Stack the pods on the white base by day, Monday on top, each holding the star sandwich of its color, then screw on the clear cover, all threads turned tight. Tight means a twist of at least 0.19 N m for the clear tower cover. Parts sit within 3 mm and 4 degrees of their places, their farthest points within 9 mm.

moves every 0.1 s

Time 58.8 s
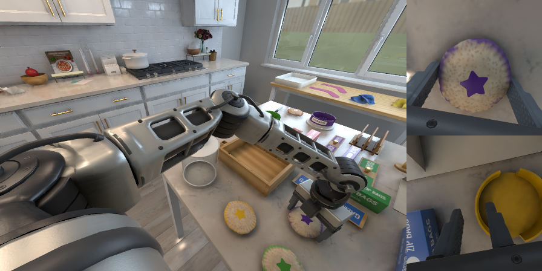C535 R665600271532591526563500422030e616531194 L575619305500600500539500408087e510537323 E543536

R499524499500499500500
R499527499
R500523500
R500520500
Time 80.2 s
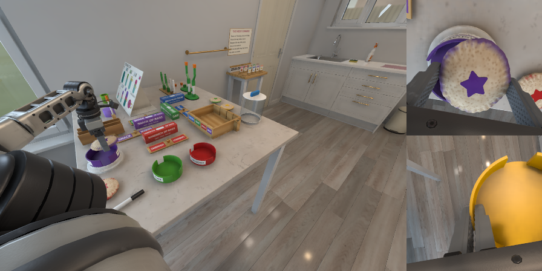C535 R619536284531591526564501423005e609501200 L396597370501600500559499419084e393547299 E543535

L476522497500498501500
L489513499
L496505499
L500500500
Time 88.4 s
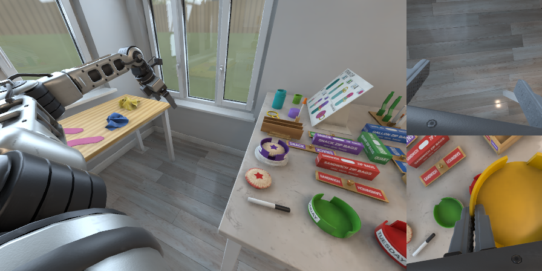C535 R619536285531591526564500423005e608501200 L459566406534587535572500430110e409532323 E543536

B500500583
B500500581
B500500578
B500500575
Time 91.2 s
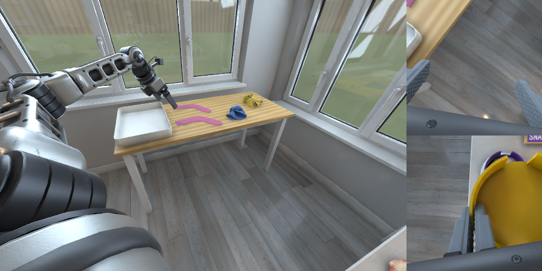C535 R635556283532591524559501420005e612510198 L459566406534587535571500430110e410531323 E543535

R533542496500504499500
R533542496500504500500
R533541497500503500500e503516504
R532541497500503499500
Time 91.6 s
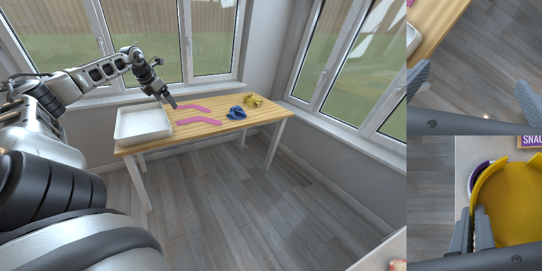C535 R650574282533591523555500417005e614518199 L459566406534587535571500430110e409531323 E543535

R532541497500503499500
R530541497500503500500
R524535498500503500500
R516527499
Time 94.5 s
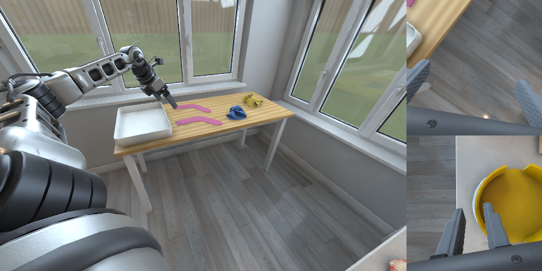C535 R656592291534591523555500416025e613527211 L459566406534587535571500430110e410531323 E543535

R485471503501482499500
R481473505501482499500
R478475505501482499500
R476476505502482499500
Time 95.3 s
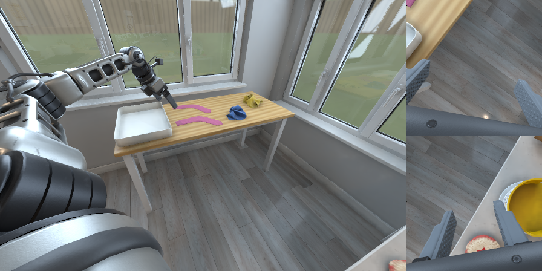C535 R637569295519588543591500459050e614520200 L459567406534587535571500430110e410531323 E543535

R482483503501488500500
R488489502500492500500
R495496501500496500500
hold
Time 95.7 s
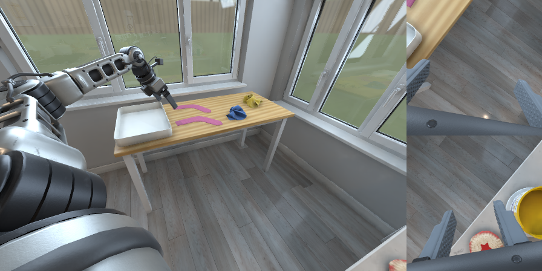C535 R631564296514588546596500471050e614519199 L459567406534587535571500430110e410531323 E543536

hold
R500500500
hold
B498500495
B495500486
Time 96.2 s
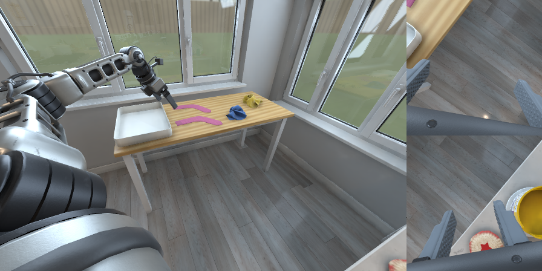C535 R631564296514588546596500471050e614519199 L459567406534587535571500430110e410531323 E543536

B490500476
L501499499 B486500466
B483501457
R501500499 L501500500 B480501448
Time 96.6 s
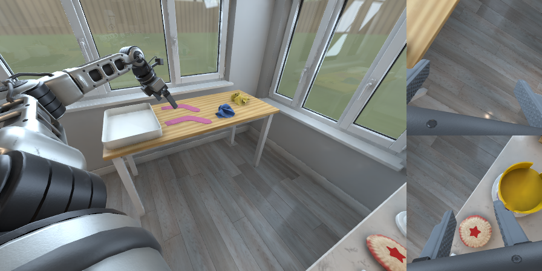C535 R632564296514588546596500471050e614519199 L460566406534587535571500430110e410531323 E543536

R501500499 B477501441
L501500500 B474502435
L501499499 B472502429
B471502424
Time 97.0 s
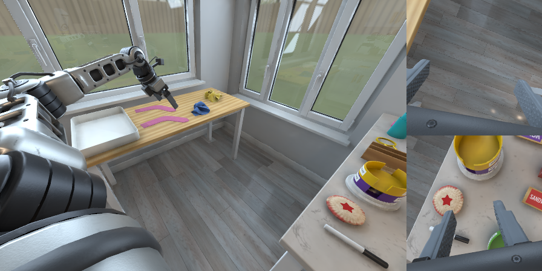C535 R632564295514588546596500471050e614519199 L460567406534587535571500430110e410531323 E543535

R500500499 B470502421
B468502419
B468502418
B468503419
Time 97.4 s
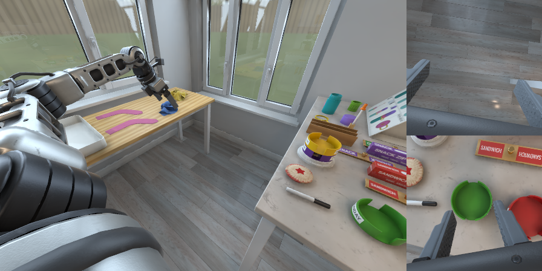C535 R632564295514588546596500471050e614519199 L460567406534587535571500430110e410531324 E543536

B469503421
B470502424
B472502428
B475502434
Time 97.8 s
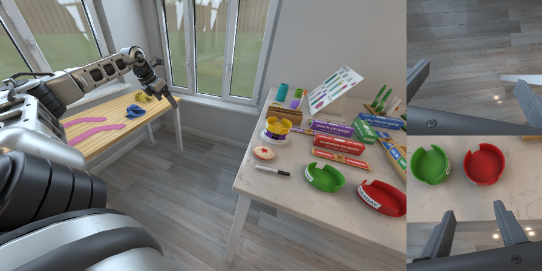C535 R632564295514588546596500471050e614519199 L460567406534587535571500430110e410531324 E543535

R499500501 B477501441
B480501448
R500500501 B483501456
L499500500 B486501465
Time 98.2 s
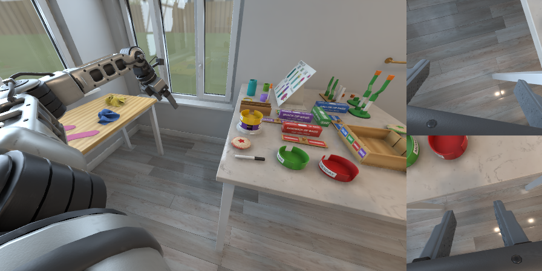C535 R632564295514588546596500471050e614519199 L460566406534587535571500430110e410531324 E543535

B490500475
R499500501 B494500484
R499500502 L499500500
hold
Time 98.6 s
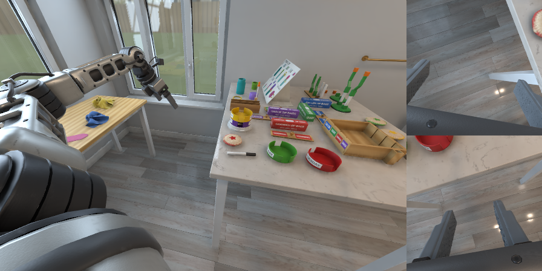C535 R631564296514588546596500471050e614519199 L460566406534587535571500430110e410531323 E543535

R500500501
hold
hold
hold
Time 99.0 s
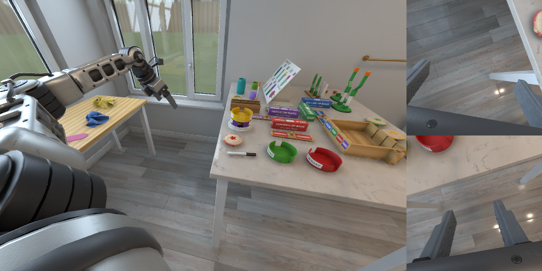C535 R632564296514588546596500471050e614519199 L459567406534587535571500430110e410531323 E543535

hold
B502500499
B507500494
B513500488
B520500483
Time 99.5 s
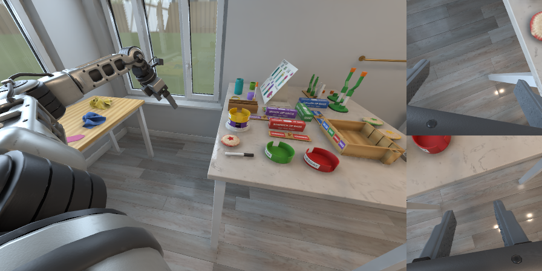C535 R632563296514588546596500471050e615519199 L460566406534587535571500430110e410531323 E543535

B527499477
L502500501 B533499472
R501501500 B539499466
B544499462
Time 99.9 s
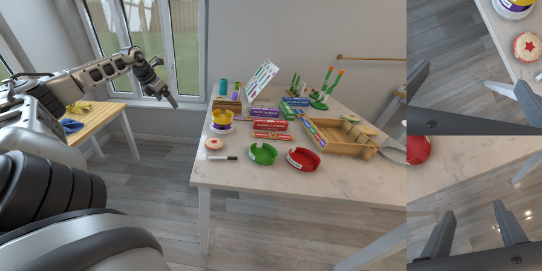C535 R632564296514588546596500471050e616519199 L460566406534587535571500430110e413531326 E543535

R501500500 B549498457
B554497453
B559497449
R501501500 L502500500 B563497446
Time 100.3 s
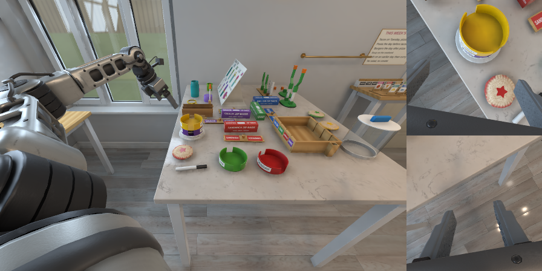C535 R632563296514588546596500471050e614519199 L460566406534587535571500430110e410531323 E543535

B566497443
B568496440
R501501499 B570496438
B572496437
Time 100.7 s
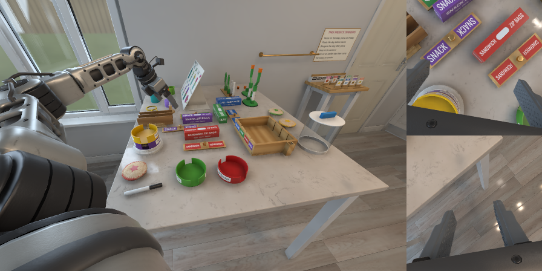C535 R632563295514588546596500471050e614519199 L460567406534587535571500430110e410531323 E543536

B574496437
B574496436
B573495436
B572495437
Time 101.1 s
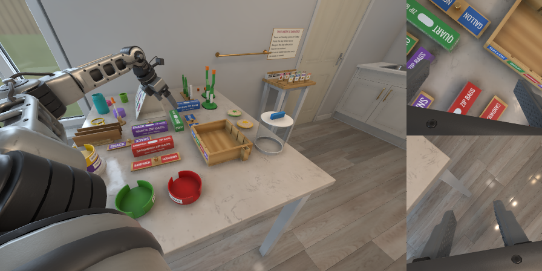C535 R632564295514588546596500471050e614519198 L460567406534587535571500430110e410531323 E543536

B571496439
B569497440
B567497442
B563497445
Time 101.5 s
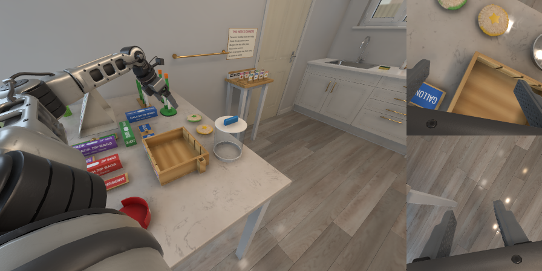C535 R632564295514588546596500471050e614519198 L460567406534587535571500430110e410531323 E543536

B559497449
B555497452
R499499500 B551498456
B546498460
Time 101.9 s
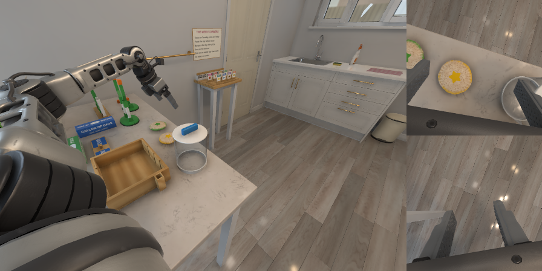C535 R632564295514588546596500471050e614519199 L460567406534587535571500430110e410531323 E543536

L499500499 B540499466
B533499471
L498499499 B527499476
R499499500 B521500481
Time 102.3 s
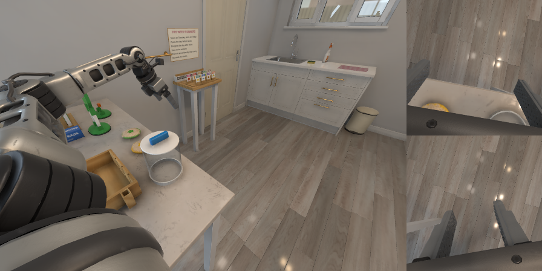C535 R632564295514588546596500471050e614519199 L460567406534587535571500430110e410531323 E543536

B515500487
R499500501 L498500500 B508500493
hold
hold
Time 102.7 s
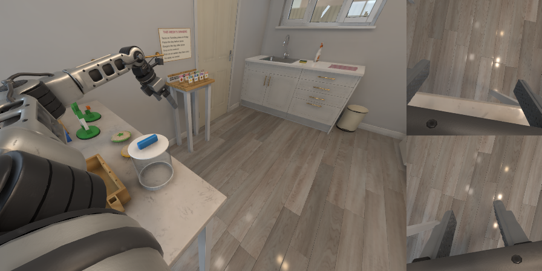C535 R632564296513588546596500471050e614519199 L459567406534587535571500430110e409531323 E543536

hold
R500500500
R500500500
hold
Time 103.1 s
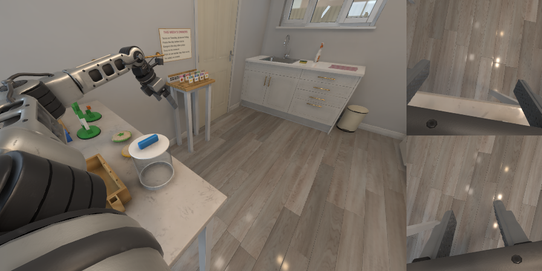C535 R632564296514588546596500471050e614519199 L459566406534587535571500430110e410531323 E543536

hold
L490510496498503502500
L478520491495507505500
L468529487493510508500
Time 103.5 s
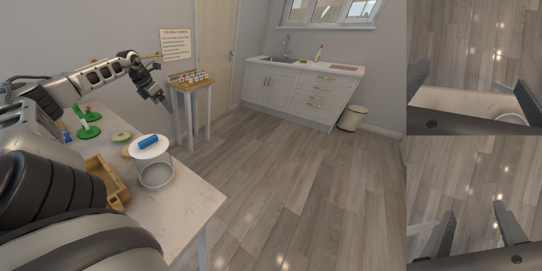C535 R631564296514588546596500471050e614519199 L455571404533590530568500426110e408532322 E543536

L463533484492512510500
L460536483492512510500
L459536484492512511500
L460535484493512511500
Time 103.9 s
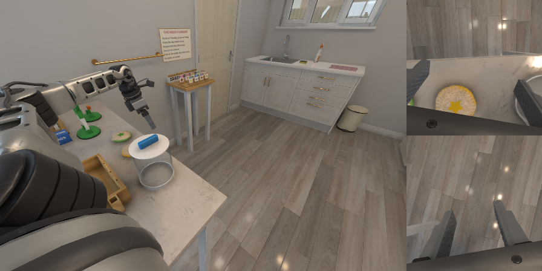C535 R632564296514588546596500471050e614519199 L437587397521597513552500414110e406534320 E543535

L460535484493512512500
L459535485494512512500
L461533486495512512500
L467528488496510510500
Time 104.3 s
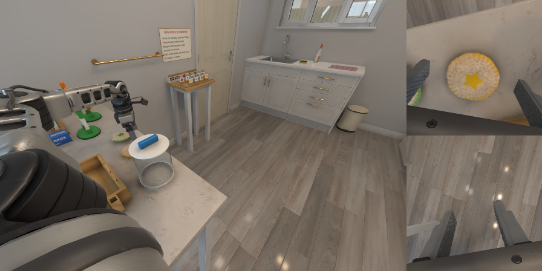C535 R632564296514588546596500471050e614519199 L420602390505600502536500407110e405535319 E543536

L475521491497508508500
L486511495
hold
L500500500500500500500
hold
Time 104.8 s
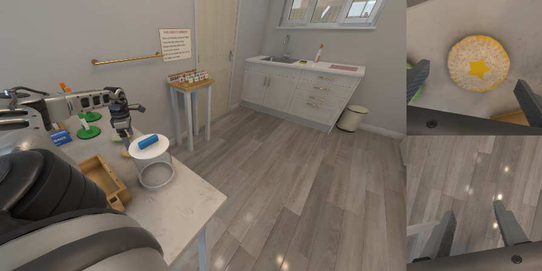C535 R632564296514588546596500471050e614519199 L414606388500600500531500405110e405535318 E543536

L501501500
L501510496
L501519493
L500522495500500501500
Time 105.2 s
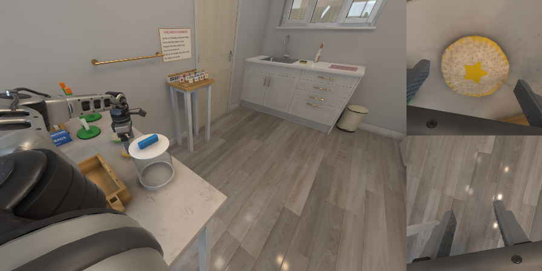C535 R632564296514588546596500471050e614519199 L415610387500600500531500405110e405536318 E543536

L500520499
L500518501
L500516500
L500510500
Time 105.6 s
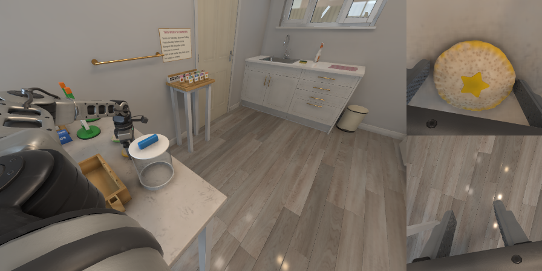C535 R632564296514588546596500471050e614519199 L415619386499600500531500405110e407535320 E543536

hold
hold
L500500500500500500475
hold
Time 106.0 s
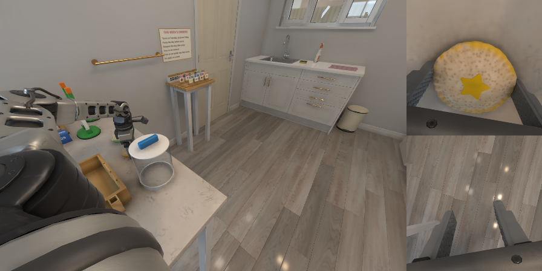C535 R632564296514588546596500471050e614519199 L415619387499600500531500405095e407535321 E543536

hold
hold
hold
hold
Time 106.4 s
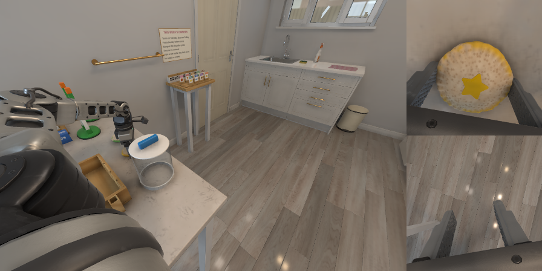C535 R632564296514588546596500471050e614519199 L415619387499600500531500405088e407535321 E543536

hold
hold
L501486500
L503470501
L510459505500501499500
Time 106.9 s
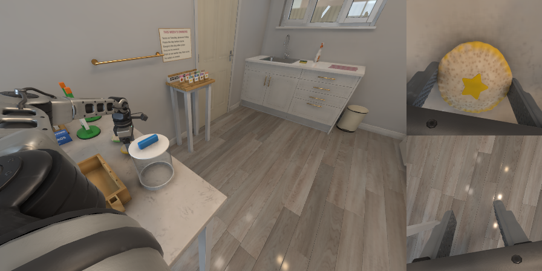C535 R632564296514588546596500471050e614519199 L415613387499600500530500405086e405535319 E543536

L518455508
L525455512500501500497
L527458513500500500496
L524465511500500500508
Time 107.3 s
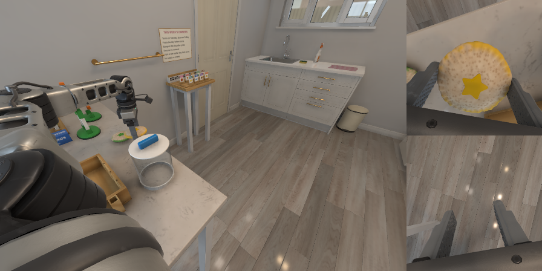C535 R632564296514588546596500471050e614519199 L425594391500600500529500404085e408534321 E543536

L518474508
L510486505500500500508
hold
hold
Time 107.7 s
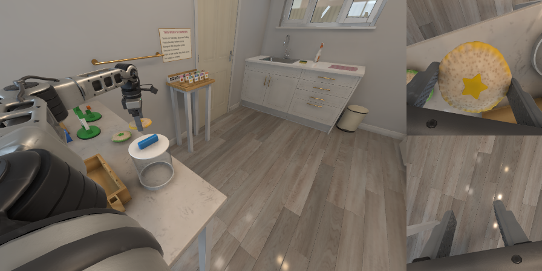C535 R632564296514588546596500471050e614519199 L430587394500600500529500404085e410532324 E543536

hold
L500500500
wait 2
B498500501
B492500504
B484500509
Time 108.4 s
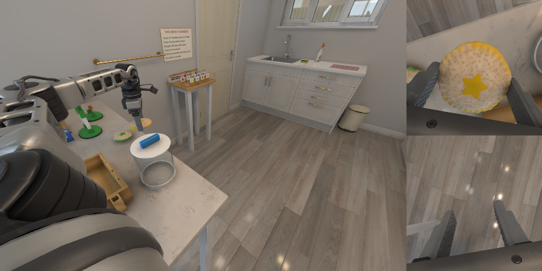C535 R631564296513588546596500471050e614519199 L430587393500600500529500404084e411532324 E543536

B476500514
B468499518
B460499522
R499500500 L499499499 B453499527
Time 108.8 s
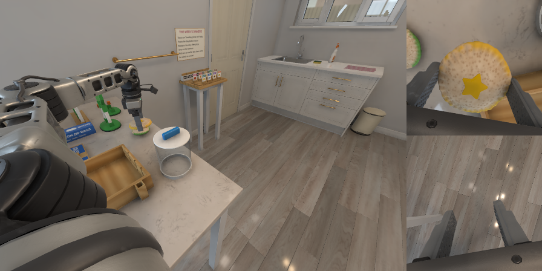C535 R631564296513588546596500471050e616519200 L429587393500600500529500404084e413532326 E543536

B447499530
R499499500 L498500499 B442498533
B438498535
B434498538
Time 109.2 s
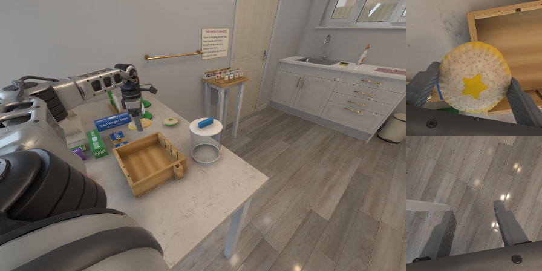C535 R631564296514588546596500471050e616519200 L429587393500600500529500404084e414532327 E543536

B431497540
B429497541
B429497540
R500500500 B429498540
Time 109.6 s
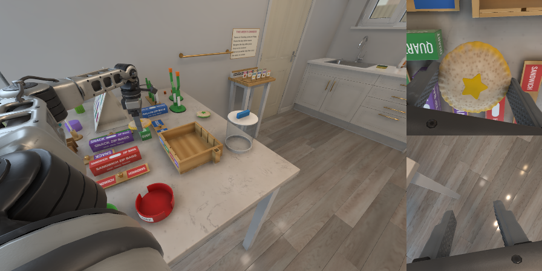C535 R631564296514588546596500471050e617519200 L429587393500600500529500404084e414532328 E543535

B430497540
B432497539
B435498537
B439498535
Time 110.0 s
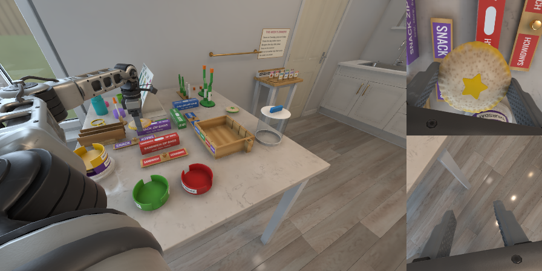C535 R631564296514588546596500471050e616519200 L429587393500600500529500404084e414532327 E543535

B445498532
B450499528
B457499525
R501501500 L501500501 B463499521
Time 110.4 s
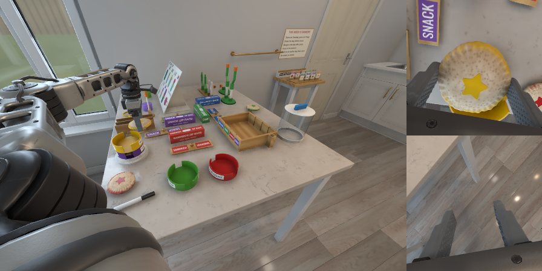C535 R631563296514588546596500471050e616519200 L429587393501600500529500404084e413532326 E543535

B471500517
R502501499 L502500501 B479500512
B488500507
hold
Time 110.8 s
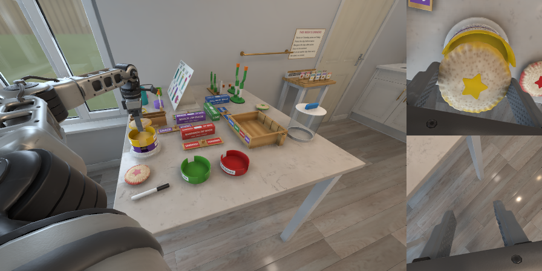C535 R632563296514588546596500471050e615519199 L430587394501600500529500404084e411532324 E543535

hold
hold
hold
hold
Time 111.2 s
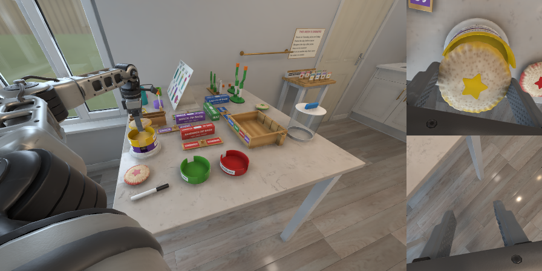C535 R632564296514588546596500471050e614519199 L430587394500600500529500404084e411532324 E543536

hold
hold
L499504496
L498509492500499500500
L498514494
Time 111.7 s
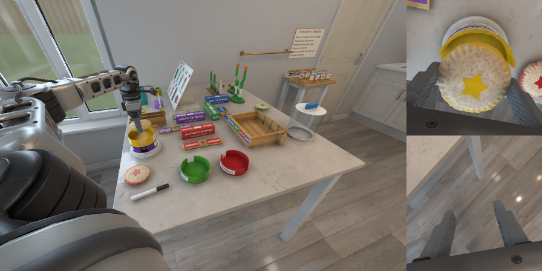C535 R632564296514588546596500471050e614519199 L429588392500600500530500404084e409533323 E543536

L499515498500499500500
L500510500
hold
L500500500
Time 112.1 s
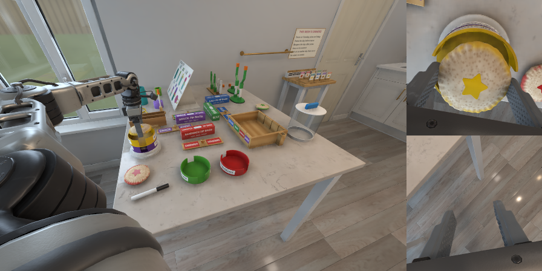C535 R632564296514588546596500471050e614519199 L429593391500600500531500405084e409533322 E543536

hold
L500501500
L501504500500498500500
L501507500500497500500
L500512500
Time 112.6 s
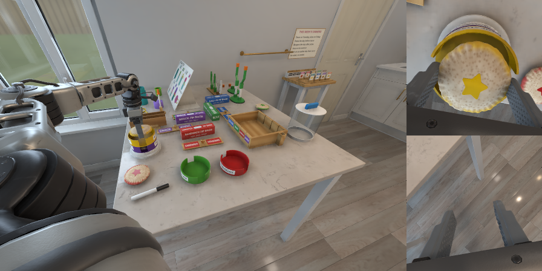C535 R632564296514588546596500471050e614519199 L429595392500600500533500406084e409533323 E543535

L500516500
L500518500
L500517500
L500510500
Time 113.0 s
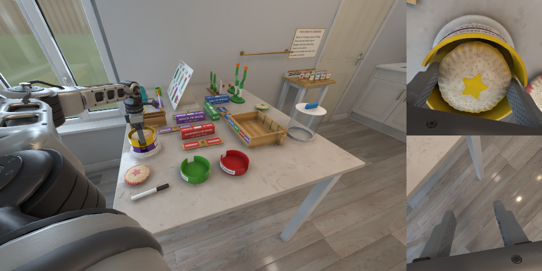C535 R632564296514588546596500471050e614519199 L429601391500600500533500406084e410534323 E543536

hold
hold
L500500500500500500522
hold
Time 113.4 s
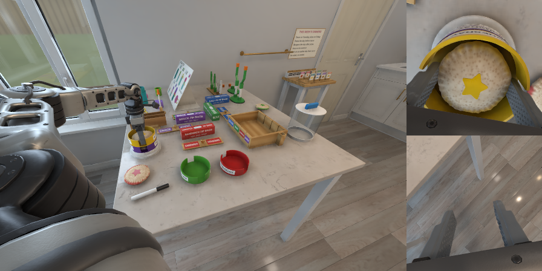C535 R632564296514588546596500471050e614519199 L429603391500600500533500406084e410534323 E543536

hold
hold
L500497500
L500486500
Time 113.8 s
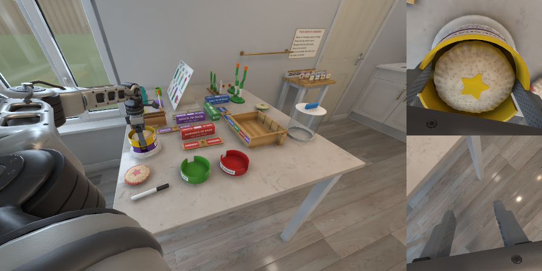C535 R632564296514588546596500471050e614519199 L429603391500600500533500406106e410534323 E543536

L502474500501498500500
L511469497501494498500
L522470493502489496500
L533480490502485495500
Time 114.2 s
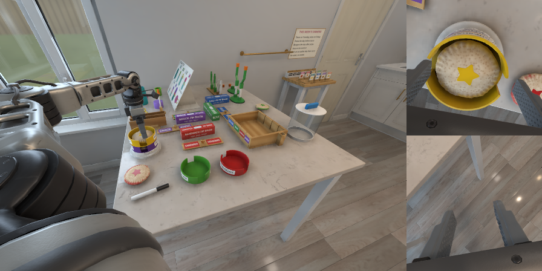C535 R632564296514588546596500471050e614519199 L434591390503600502541501409106e408533321 E543535

L540491488503483494460
L543498487503483494460
L543501487503484494460
L543503488504484495464
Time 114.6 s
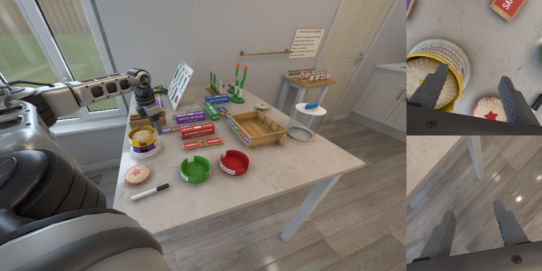C535 R632564296514588546596500471050e614519199 L452589385510599508562500422058e406534320 E543536

L544503488505483495500
L544503487505483495500
L543503487505483495500
L542502488505483495500
